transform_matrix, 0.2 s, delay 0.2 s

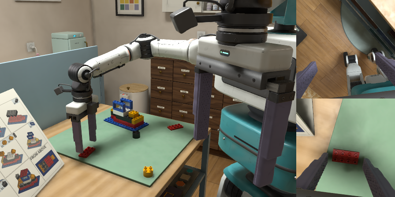R 446 -433 889, 0 0 -100, -70 -71 0, 77. L 339 155 1145, 0 0 -100, 0 -100 0, 128. Base. Camera 599 431 1354, -39 -86 -33, -91 42 0
right matrix: 0.714 -0.700 -0.002 0.446 -0.700 -0.714 -0.002 -0.433 0.000 0.003 -1.000 0.889; gripper: 0.077
left matrix: 1.000 0.001 0.001 0.339 0.001 -1.000 -0.001 0.155 0.001 0.001 -1.000 1.145; gripper: 0.128
base: 0.000 0.000 0.000

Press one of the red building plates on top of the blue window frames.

right matrix: 0.714 -0.700 -0.003 0.446 -0.700 -0.714 -0.002 -0.434 -0.001 0.003 -1.000 0.865
left matrix: 1.000 0.002 0.001 0.339 0.002 -1.000 -0.001 0.155 0.001 0.001 -1.000 1.145
